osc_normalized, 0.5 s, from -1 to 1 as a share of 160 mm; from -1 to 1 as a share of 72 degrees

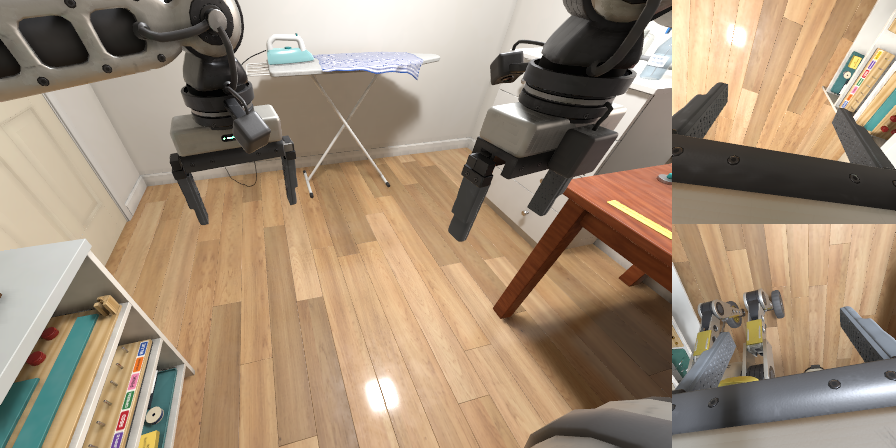R 275 -297 1059, 0 0 -100, 0 -100 0, 110. L 446 -29 1028, 0 0 -100, 0 100 0, 110. Base. Head -21 42. Camera 118 -31 1262, 70 -27 -67, -36 -93 0

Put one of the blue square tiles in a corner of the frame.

[0.002, 0.004, 0.000, 0.000, 0.000, 0.000, -1.00, 0.000, 0.000, 0.000, 0.000, 0.000, 0.000, -1.00, 0.625, 0.100, 0.250, 0.000, 0.000]
